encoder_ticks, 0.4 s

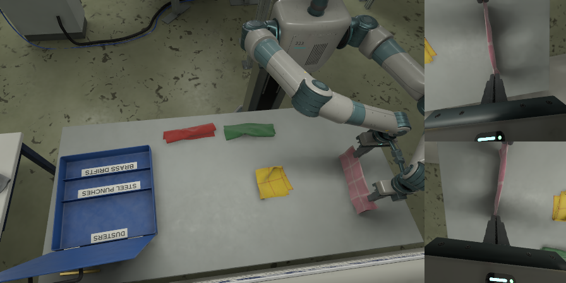R joints 106 -8 -108 79 110 -73 85, 558 174 1033, 0 0 -100, -5 -100 0, 2. L joints 93 22 -92 66 92 -90 -139, 750 165 1032, 0 0 -100, 5 100 0, 2. Torso joints 755. Base. Camera 943 -543 2045, -45 8 -89, 11 99 4
3259,1954,816,2950,3303,1215,3015,2,3108,2303,1002,2804,3100,1019,470,2,755,0,0,2048

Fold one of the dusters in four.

3262,2012,817,3076,3271,1262,3054,0,3105,2307,992,2887,3085,1013,577,0,755,0,0,2048
